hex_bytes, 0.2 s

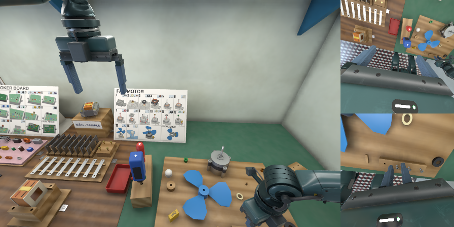R 254 515 187, 2 100 -1, 95 -2 31, 21. L -183 148 350, 0 100 0, 100 0 -5, 110. Base. Camera 587, 0 54 84, 100 0 0

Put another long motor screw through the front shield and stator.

7C77DE853800800800D00800800800800800800000800800800
